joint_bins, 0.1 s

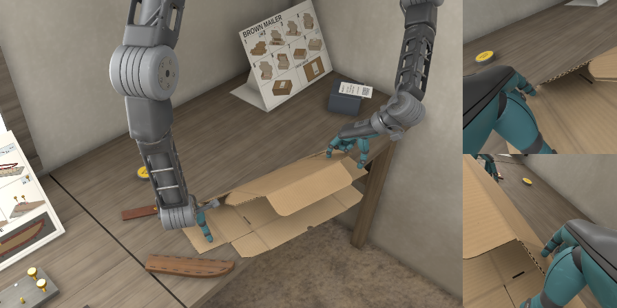R joints -7 39 -122 88 -75 -67 117, -146 -131 119, 0 11 -99, 78 62 7, 50, tips 15 3 125, 14 92 125, 6 43 75, -10 40 66. L joints -41 33 -42 54 27 42 20, -81 288 12, -5 -36 -93, -99 12 0, 74, tips 16 14 122, 15 -107 123, 6 -43 74, -10 -40 66. Torso joints 693. Base. Camera -852 627 966, 67 -37 -65, -48 -88 1

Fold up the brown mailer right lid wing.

125 124 128 119 127 128 132 131 128 128 128 128 128 128 128 128 128 128 128 128 128 128 128 128 128 128 128 157 128 128 128 128 130 129 128 128 128 128 128 128 128 128 128 128
